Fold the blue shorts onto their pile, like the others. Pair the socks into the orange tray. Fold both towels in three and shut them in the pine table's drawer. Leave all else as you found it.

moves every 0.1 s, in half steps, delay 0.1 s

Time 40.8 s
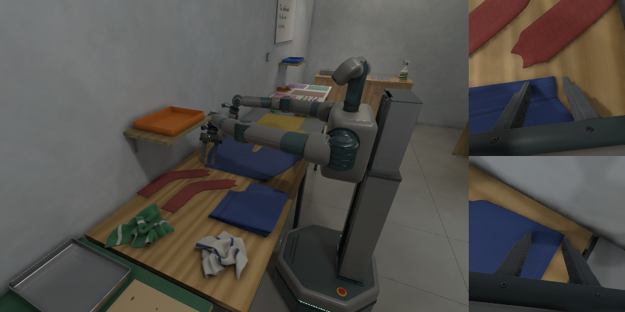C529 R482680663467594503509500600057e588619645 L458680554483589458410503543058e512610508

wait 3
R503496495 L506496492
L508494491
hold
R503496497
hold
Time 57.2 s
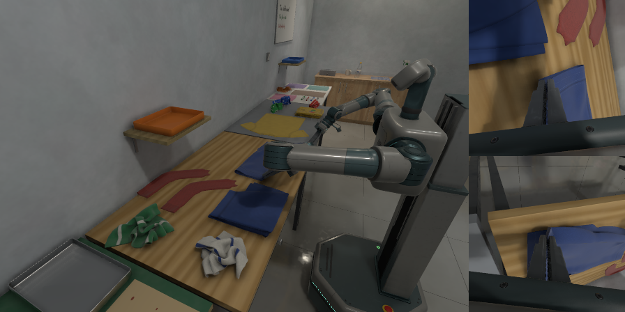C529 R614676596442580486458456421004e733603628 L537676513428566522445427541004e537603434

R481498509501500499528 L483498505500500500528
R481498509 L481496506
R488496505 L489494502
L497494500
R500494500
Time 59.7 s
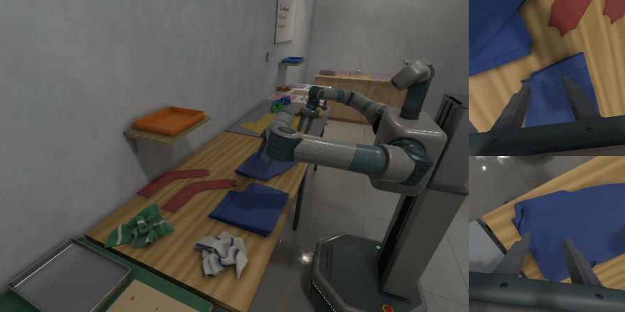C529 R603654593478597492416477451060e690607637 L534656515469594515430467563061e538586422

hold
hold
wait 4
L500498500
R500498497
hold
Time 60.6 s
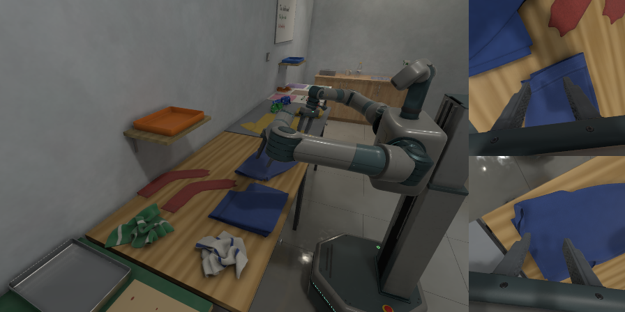C529 R602654593478597492416477451060e691607637 L534656515469594514430467563061e538586422

hold
L500498497
B503506499
B507518497
B512531494
L495502491 B517541493
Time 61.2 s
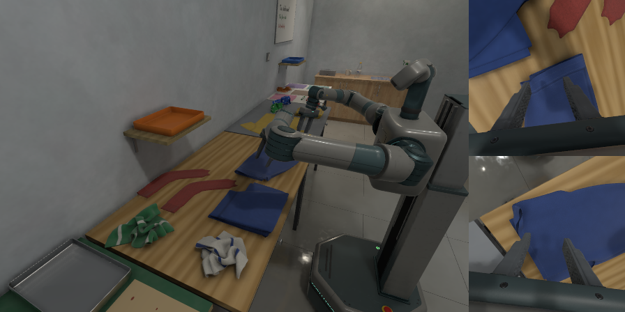C529 R599654589477597492415476452060e686607632 L530656512469594514431467564061e533586418

B521549491
B524555490
B525559489
B524559490
B523555490
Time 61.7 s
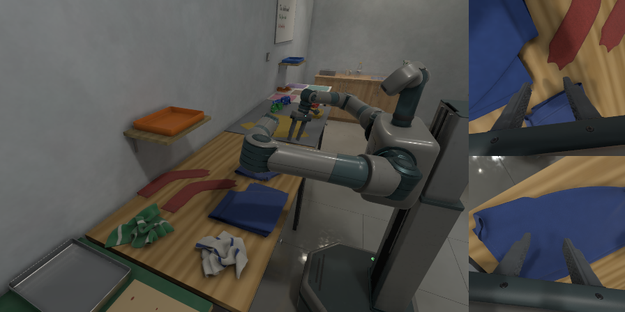C529 R580654570477597493414477455060e670607610 L508657495470594516433467566061e508586402

B521549491
B517541493
B512531495
B508519497
hold
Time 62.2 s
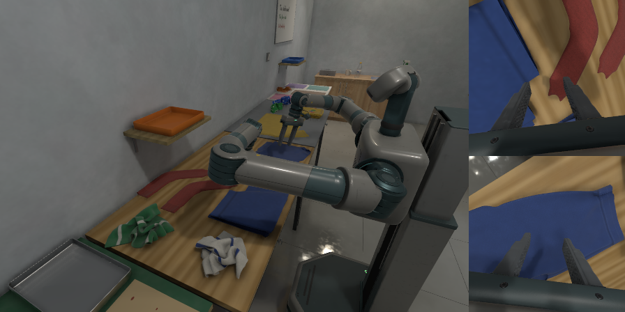C529 R567654556478597494413477457060e659607595 L494657483470594517434467568061e492586391

hold
hold
hold
hold
hold
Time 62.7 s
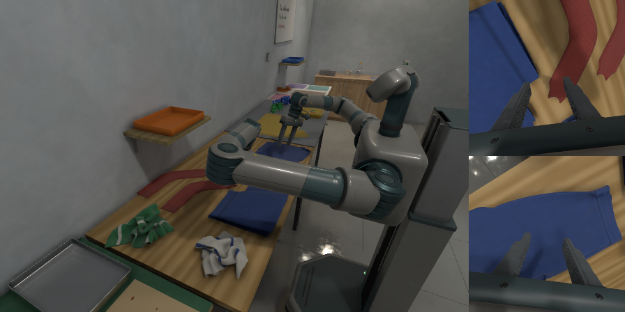C529 R568654557477597494413477457060e659607595 L494656484470594517435467568061e492586391

hold
hold
R502498496499508499500 L503498503499504499500
R499498493496516498500 L505498509497506497500
R495498488495526497500 L509500516495512494500
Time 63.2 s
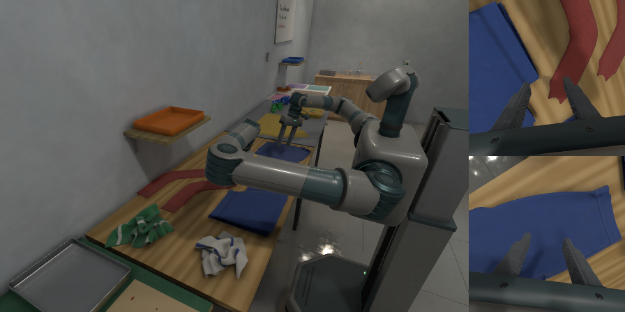C529 R568654557478597494411477460060e658607595 L494656485471594516435468569061e492586391

R494498487493534498500 L511502525493516493500
R494498484492540497500 L512502529491520492500
R493498483490544498500 L512502529489520491497
R493500480490544498500 L514502528491520492500
R491500478489544499500 L512502529491520492500
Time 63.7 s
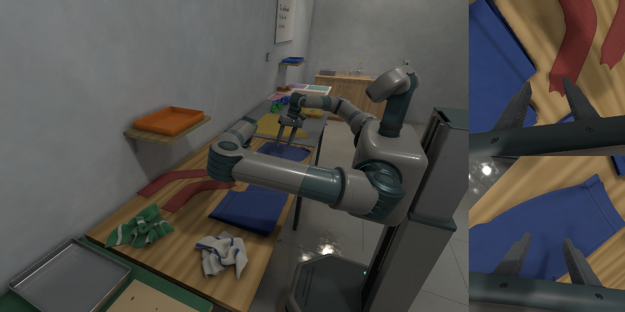C529 R566654554478597494403477488060e655607595 L496657490478597513443477579058e493587398

R491500478489544499500 L512504529491522492500
R490500480490544501497 L512504529491522492500
R489500478490544501500 L512504529492520494500
R489500478490544501500 L511504528492520494500
R487500477490544501500 L510504529493520495500
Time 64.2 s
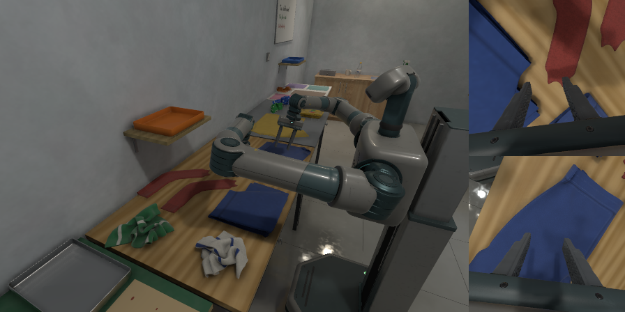C529 R564655550476597494404477518060e651608595 L499658496485598509454485587058e494588407

R487502477491544502500 L510506529493522495500
R486502475491544502500e480500502 L510506529493522495500
R487502474493544504500e479496500 L510506529493522495500
R485502474491544505500 L508506527492522497500
R486502472491544505500 L508506527493522498500
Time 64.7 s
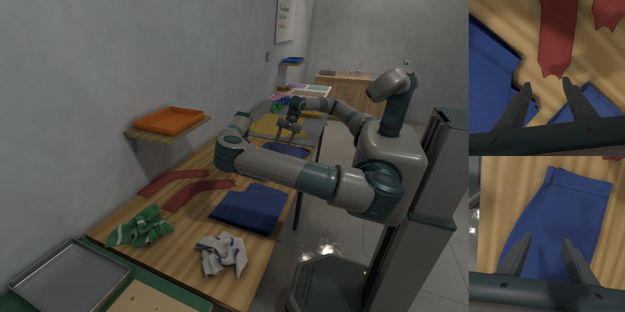C529 R561655545472596497417478552057e647608595 L500660503490599505469492595058e497590415

R485504474491544505500 L508508527493522498500
R485504474491544505500 L508508527495522497500
R483504472493544504500 L508508527495522497500
R483504472494544505497 L508506527496522498497
R482504471494544505500 L508508527496522498500
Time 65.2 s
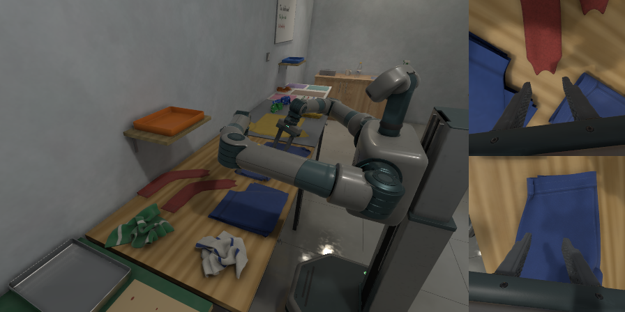C529 R557657541469595500436479574057e640609595 L502662509492600502483497599058e500592424

R483504472494544508500 L507508526496522498500
R482504471494544508500 L508508527499524499500
R482504471495544507500 L508508527499524499500
R481504469495544507500e440506489 L508508527499524499500e517506531
R479506470495544507500e436502485 L507508526499524499500
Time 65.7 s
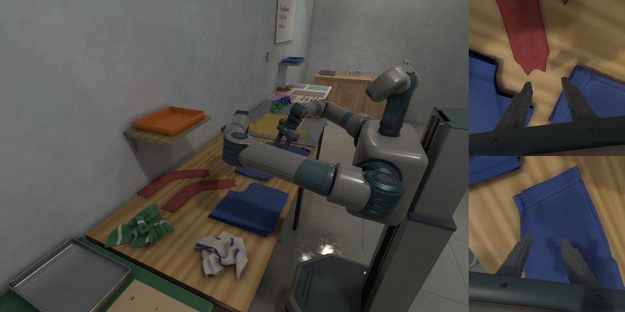C529 R553658535465594507464480591054e629611593 L504664515494600500500500600055e503594430

R479506470495544507500e436506485 L506508527500522497500
R478506472495544507500 L506506527500524497500
R473506470494544508500 L504506526500524497500
R469506468491544508500 L507506526500524494500
R466508468491542508500 L507506526500524494500
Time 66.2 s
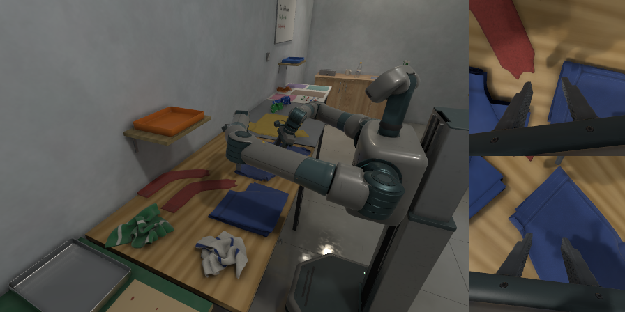C529 R548660529464592515499484599054e615613590 L505666522497600500519500598055e506595436

R465510467488542508500 L506506527499526493497
R462512467490542509500 L506506527499526493497
R459514467490542509500e441506475 L504508526498526491500
R457518466488542511500e443496473 L504510526498526491500
R457524466489542512500e446502473 L501516526496526490500
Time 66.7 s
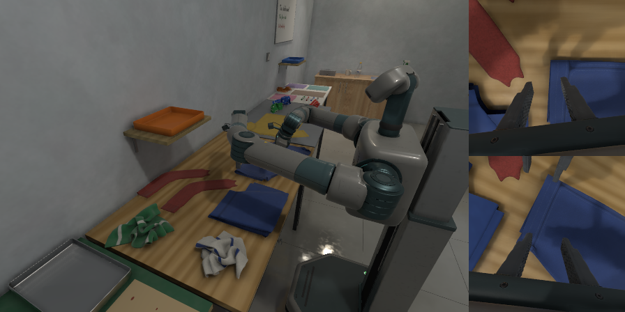C529 R539663523464591519530492595054e602615584 L505668528503600498537500593052e510599443

R458542465489536512500 L499528525498524491500
R464564465492530509500 L497544524496520493500
R475572474495520507500 L495552515
R487564485 L498550507
R496540493 L499534501
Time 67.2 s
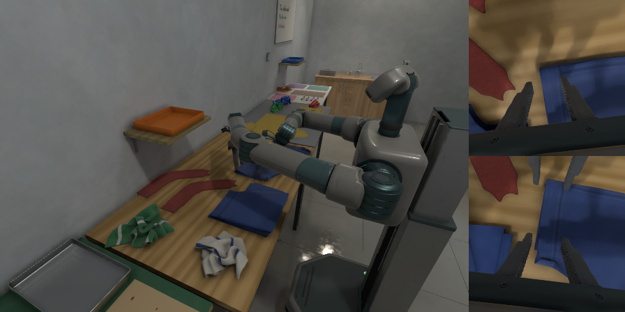C529 R532674518462590522548499587054e594623578 L505676532508600495548500588052e517606452

R500518494 L500516497
hold
hold
hold
R501504499503500497500 L500502497506500498500
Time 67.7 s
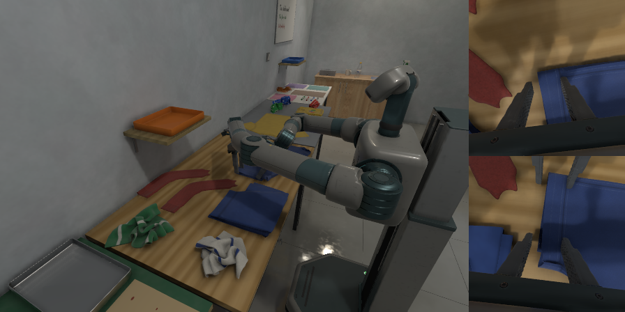C529 R532678517462590522549500587054e594625578 L505679533507600495548501588052e517607452

R500508500506502498500 L503506497509500495500
R500510500509504495500e478492487 L503508497513500494500
R500510500510504496500e477482489 L503508497513500494500
R501506499507504496500 L501506499
hold
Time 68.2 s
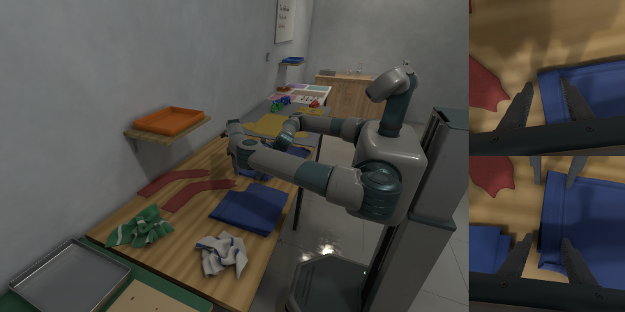C529 R532680518465590527551494586054e590624576 L505681533511599502548493587052e513609447

hold
hold
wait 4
R501500499 L502500496
R501504499 L502502496
R501506499 L502506496
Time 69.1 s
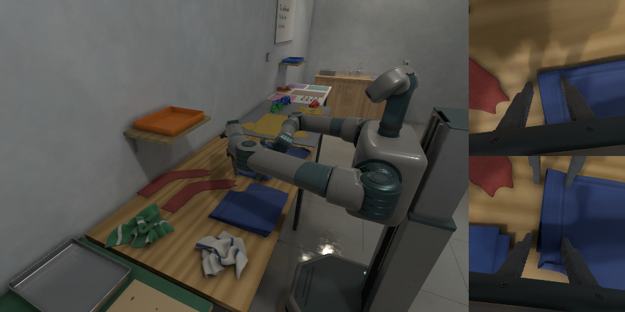C529 R532680518465590527551493586054e590623576 L505681533511599503548492587052e512610446

R500508497 L501506499
R500508497 L501506499
R500508497 L501506499
R501508499
hold
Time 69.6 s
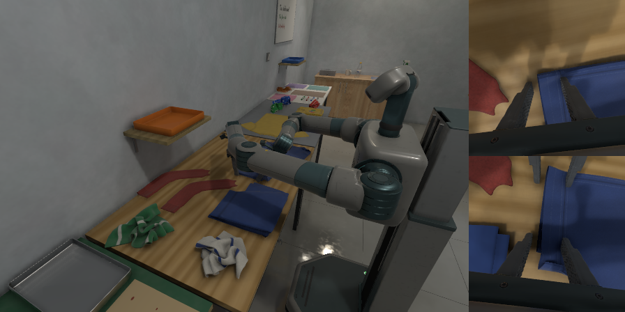C529 R532682518465590528551493586054e590625576 L505682533511599503548492587052e513611447

R500506500
L500504497
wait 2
R501504499500500500492 L500504497499500499494
hold
L500504494
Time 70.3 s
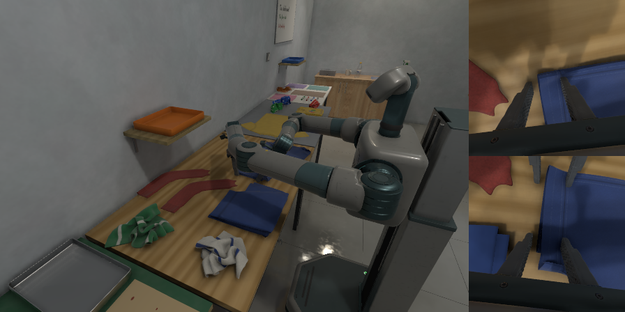C529 R532682518466589528551493586046e590625575 L505682533512599504548491587046e513611447

hold
R500506497497500500493 L500506494499498501493
hold
hold
R499504496
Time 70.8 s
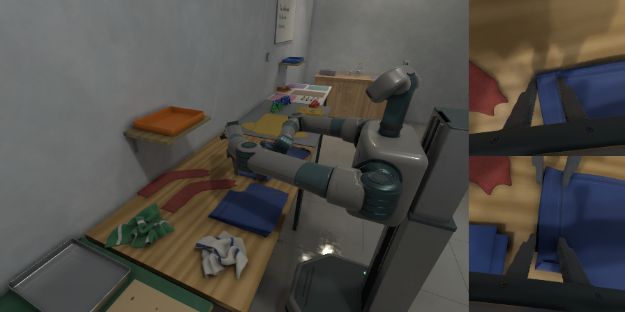C529 R532682518466589528551493585040e590625575 L505682533512599504548491587039e513611447

R499504496499500501492 L499506496499500501492
hold
hold
R502506496
R502506496499500499493 L500506494499500499494
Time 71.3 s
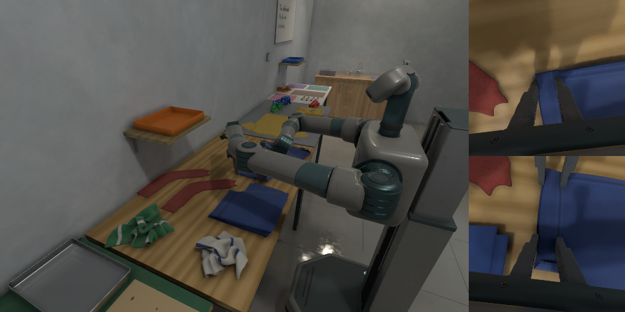C529 R532682518465589529552493585032e590625575 L505682533511599504548491587031e513611446

hold
L500506494
hold
R500506497497498500492 L500506494499500501492
hold
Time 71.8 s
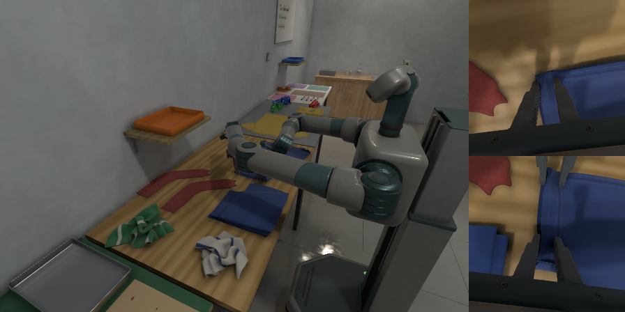C529 R532682518466589529552492585019e590625575 L505682533512599504548491587019e512611446

R500506497
hold
R499504496497500500493 L499508496497500500493
hold
R500506497 L500508497
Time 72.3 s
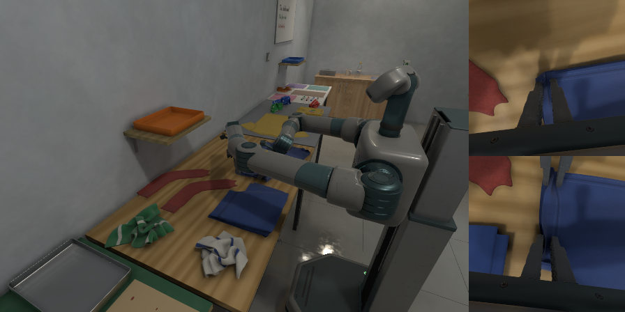C529 R532682518465589528551493586014e590625576 L505682533512599504548491587014e513611447

R502506496500500500500
R502506496500500500494 L502506496499500501493
hold
L500508497
hold
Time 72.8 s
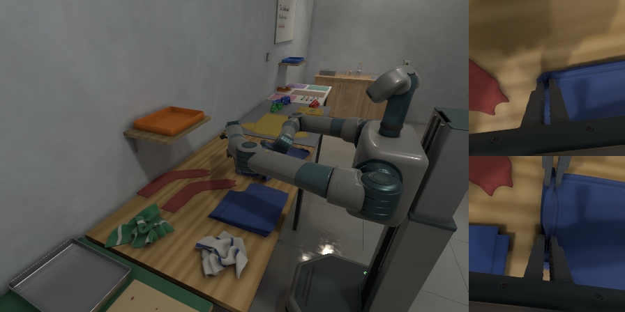C529 R532681518465589528551493586009e590625575 L505682533511599503548492587009e513611447

R501506499
L500506497
hold
hold
hold
hold
hold
R502506496
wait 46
R503496497 L503494497
R504484499 L504482499
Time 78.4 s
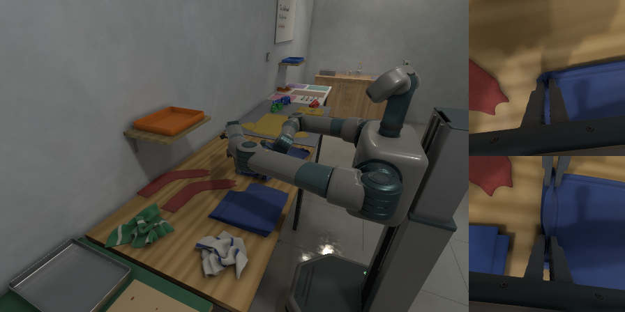C529 R532681518465589528551493586008e590625575 L505682533511599503548492587008e513610447

R507466499e500464506 L506464500
R510450502e500438508 L508450500
R514438501e501430510 L514438501
R518434500e504426510 L518436500
R521436500499500499495e508422512 L520436501e505476506
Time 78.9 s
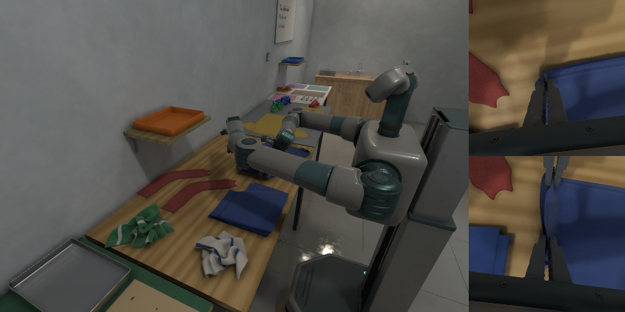C529 R534673518465589528551493586007e590614577 L506674533511599503548492587005e513605447

R524438503e511430512 L524436503e507470505
R528440502e515442514 L528438502e508466506
R531442502e516456509 L530440500
R528450499e512458505 L528452499500500500495
R523462498e511460503 L523462498
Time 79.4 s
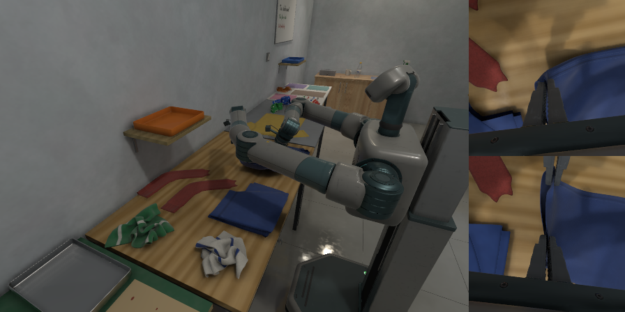C529 R539660519465590527551494586005e593601579 L512660534511599503548492587004e513598447

R514476498 L514476498
R507488499
hold
hold
hold
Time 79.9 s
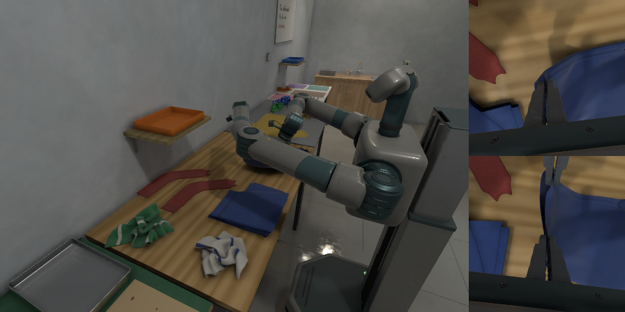C529 R541657519466590527551494586005e594597579 L514658534511599503548492587004e513596447

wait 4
R502498496
hold
hold
R502496496 L501496499
R502490496e500492500 L501490499e504496504
R502480496e500484500 L501480499e503486503
R502468496e500472500 L500468497e503474503
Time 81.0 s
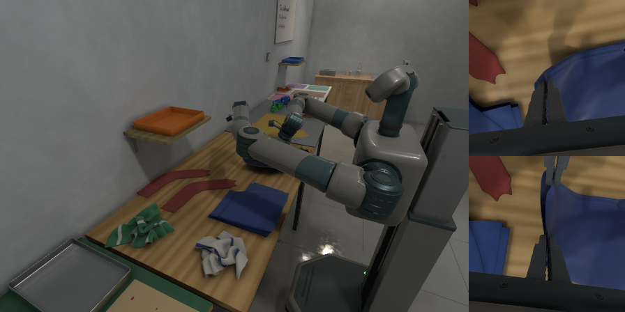C529 R541656519465590527551494586005e594596579 L514657534511599503548492587004e514595447

R503458497e500464500 L502458496e503464503
R503450497e501454501 L502448496e503454503
R501440499e501444501 L500438497e503444503
R500430497e500438500 L500430497e504438504
R500428497e500436500 L500428497e504438504
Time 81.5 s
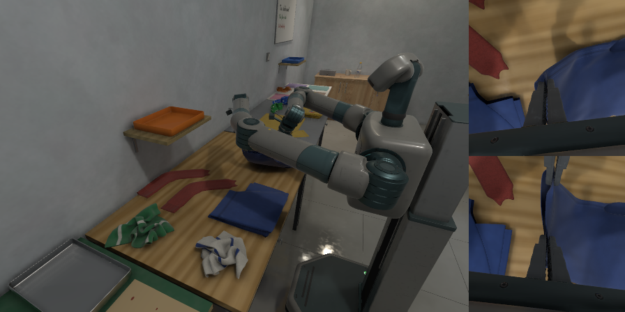C529 R541644519466590527551494586005e594586579 L514644534511599503548492587004e513585447

R502430496e500438500 L500430497e504440504
R502432496e500440500 L500434497e504442504
R502436496e500442500 L500436497e504442504
R502438496e500442500 L503438497e504444504
R503440497e501444501 L503440497e504444504
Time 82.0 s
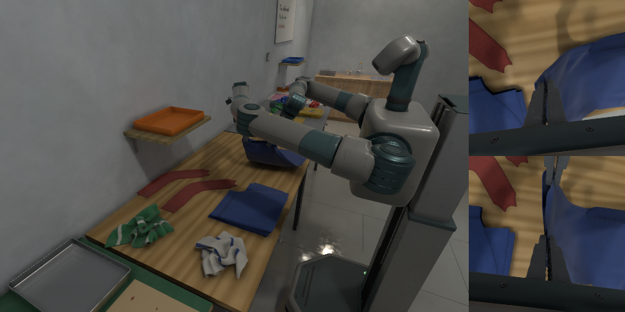C529 R541631519465590527551494586005e594572579 L514631534511599503548492587004e514572447

R503440497e501444501 L502440496e503446503
R501438499e501444501 L500438497e503444503
R500438497e500444500 L500438497e503444503
R502438496e500442500 L500438497e504444504
R502438496e500442500 L502438496e504444504
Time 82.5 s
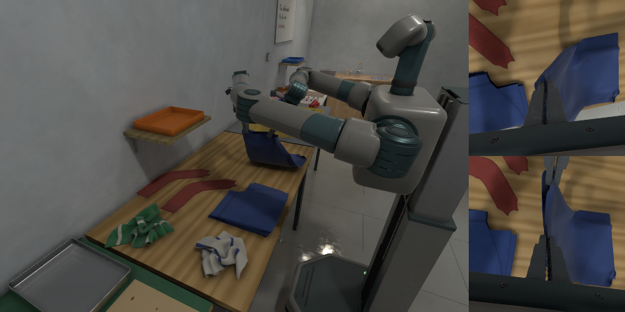C529 R541620519466590527551494586005e594560579 L514620534511599503548492587004e514559447

R502442496e500446500 L502442496e504448504
R502446496e500450500 L502446496e504450504
R503448497e501454501 L500450497e504454504
R501448499e501452501 L500448497e504452504
R503442497e501448501 L501444499e504450504
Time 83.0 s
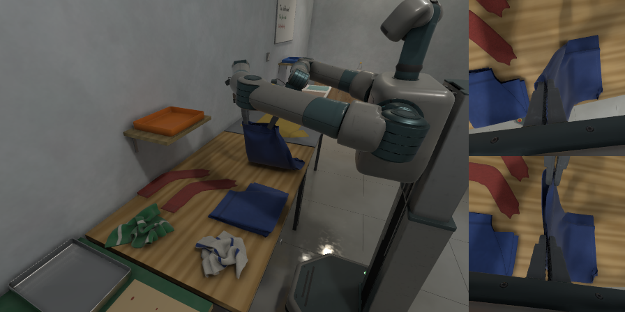C529 R541609519465590527551494586005e594549579 L514609534511599503548492587004e514548447

R502440496e500446500 L503440497e504446504
R502440496e500446500 L502440496e504446504
R502444496e500448500 L502442496e503448503
R502442496e500448500 L500442497e504448504
R502442496e500446500 L500442497e504448504
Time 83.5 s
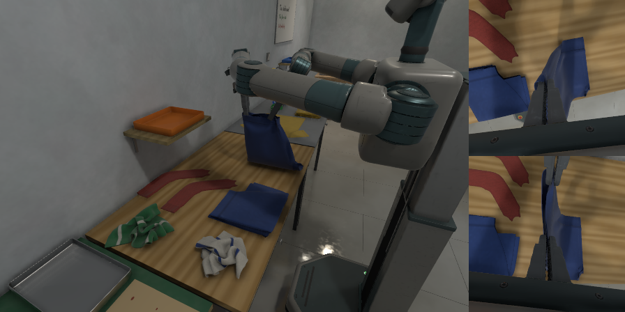C529 R541597519466590527551494586005e594537579 L514597534511599503548492587004e514537447

R502444496e501448501 L502444496e504448504
R503452497e501454501 L502452496e503456503
R503462497e501462501 L502462496e503462503
R503472497 L502472496e502474506
hold
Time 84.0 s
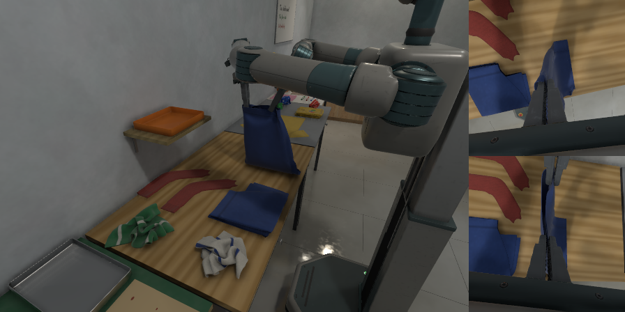C529 R541588519465590527551494586005e594528579 L514588534511599503548492587004e513527447

hold
hold
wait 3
R502496496
hold
hold
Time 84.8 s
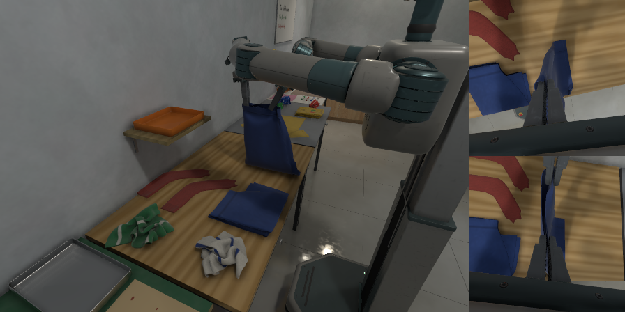C529 R541587519465590527551494586005e594527579 L514588534511599503548492587004e513526447

hold
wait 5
R502484496504500499500e495476494 L500484497503500497500
R502470496506502498500e492448488 L500470497507500496500
R500448494510502496500e486422478 L499450496512500495500
R500434492513504494500e483398469 L499436493513500494500
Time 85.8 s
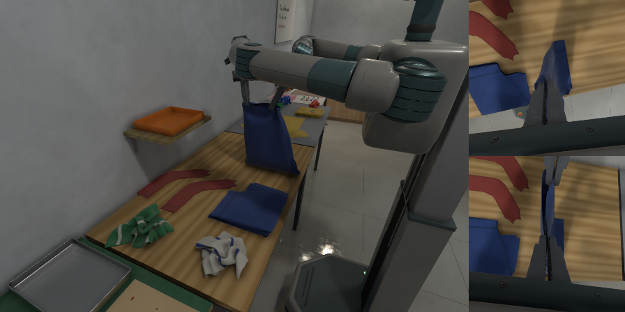C529 R541584519466589530552491585005e592520578 L514584534513599505548489587004e512525445

R499424490515502492500e482400462 L500426492515500492500
R499420490516500491500e488396460 L500422492515500492500
R499420490515494492500e498402462 L498422489515498492500
R499422490515490492500e502412466 L497422484515494492500
R499428490513482494500e508434476 L493428474513486494500
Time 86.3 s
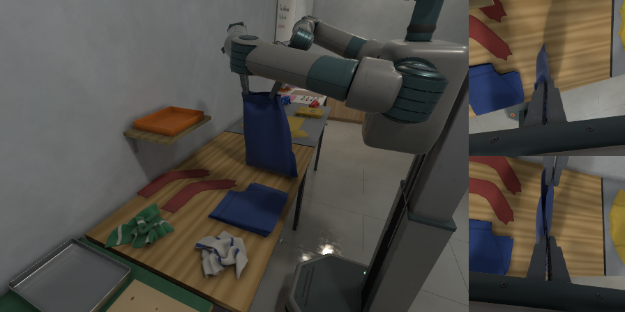C529 R540570518470588538550480584004e590499570 L513571533517597514547479586004e508519439

R499434487512476495500 L491434465512480495500
R498444486510472496500 L490444458510472496500
R498452486509470498500 L490452456507470496500
R498460489507468499500 L488462454507468496500
R498466489507468499500 L487468453506468498500
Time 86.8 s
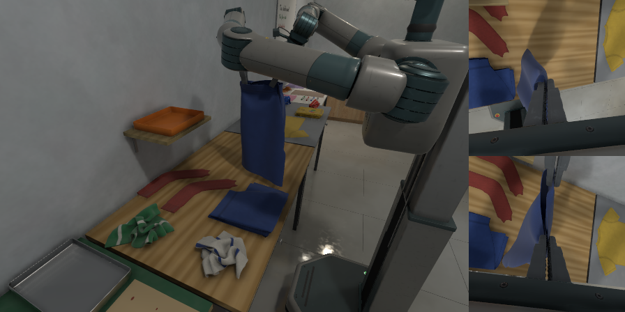C529 R540558516466586539534473590004e593491568 L511559526517595525531471591004e502515426

R496472487506468498500 L489472451506466498500
R495476486504468499500 L489476451504466499500
R495482483504466499500 L487482450504466499500e481488437
R494488481506466500500 L486488448504468499500e482488438
R493492480506466500500 L486492445504468499500
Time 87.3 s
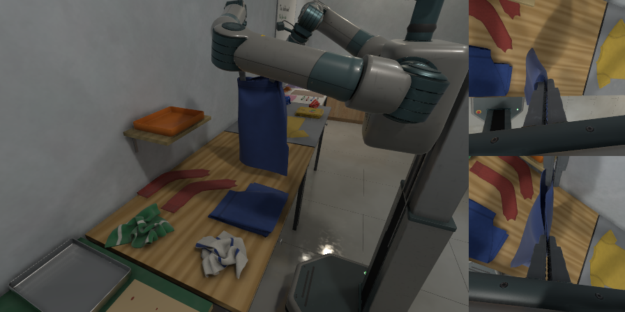C529 R538553514458585532509469595004e597491570 L507554516510594532506467594004e497512412

R489492478504466502500 L486494443504468499500
R484494476503466500500 L485494441504466499500
R482494476503466500500 L484494440503466500500
R479496473503466500500 L484494440503466500500
R476494473504466502500 L485496438503466500500
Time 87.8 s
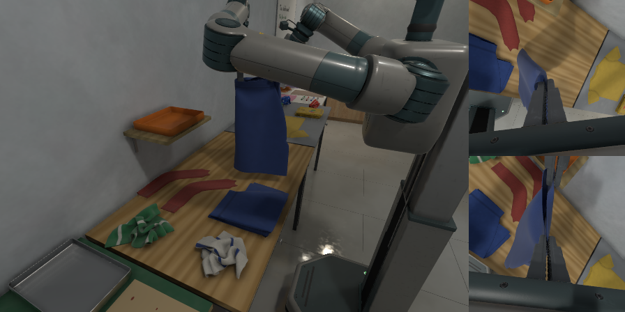C529 R535553510451584524489467594004e598494572 L504553506503593536486464592004e494511397

R473494470504466502500 L485496438503466500500
R472494469504466502500 L485496435503466500500e498488440
R468496467503468500500 L482496435501466501500
R467496465503468500500 L484496434501468501500
R465496464501466501500 L484496434501468501500
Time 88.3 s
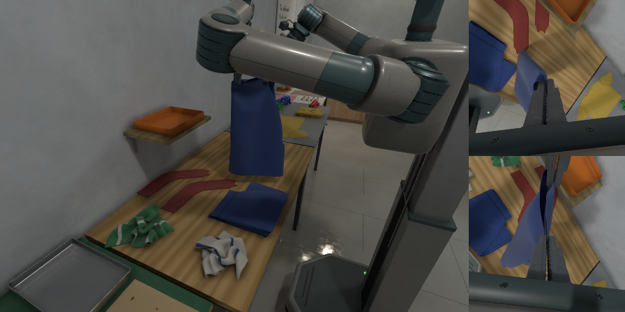C529 R528552504446583514467464587004e596497573 L500553493493592538464462585004e493509384

R464496463503466503500 L483496432503466500500
R461496462503466503500 L483496430503466500500
R460496461501466501500 L481496428500466500500
R460496458500466503500 L480496427500466500500
R460498458500466503500 L479498425500466500500e509492444
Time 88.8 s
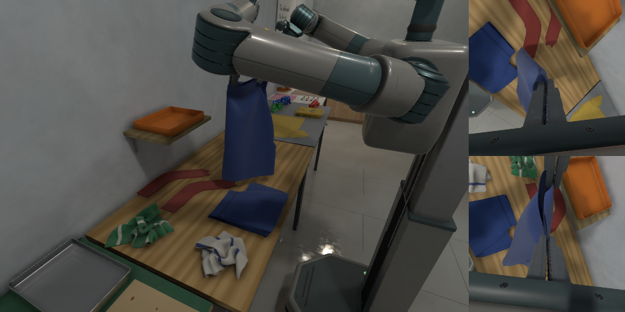C529 R519552496444583500445463575004e592501572 L495552477483592536443461572004e493508371

R460496455500466503500 L479498425500466500500
R459498451500466500500 L477498424500468500500
R456498448500468500500 L477498424500470500500
R455498446500470500500 L477500424500470500500
R452500443499472501500 L476502425497472500500
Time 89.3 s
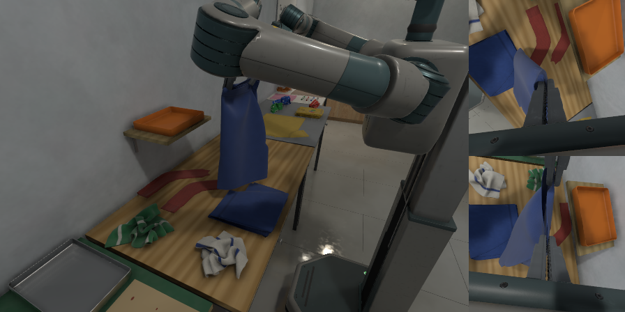C529 R511552487445583488431463562004e586505569 L490553463475591532429460559004e496507358

R452500443500472503500 L476502425497472500500
R454502442500474503500 L477502426497474500500
R455502444501474501500 L478502431500474500500e516502448
R462500451500480500500 L482500441500478500500
R470498460499484501500 L486500454500484500500
